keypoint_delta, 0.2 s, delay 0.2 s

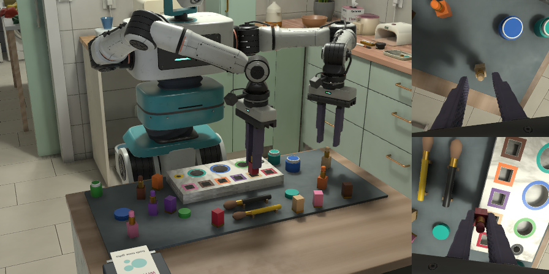R 124 605 1300, -1 100 0, -46 0 89, 21. L 355 602 1442, 0 100 0, -78 1 62, 41. Base. Camera 698, 0 38 93, 100 1 0

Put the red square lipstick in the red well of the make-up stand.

R546508550495499507509500492 L500500500500500500500500500 B500500500
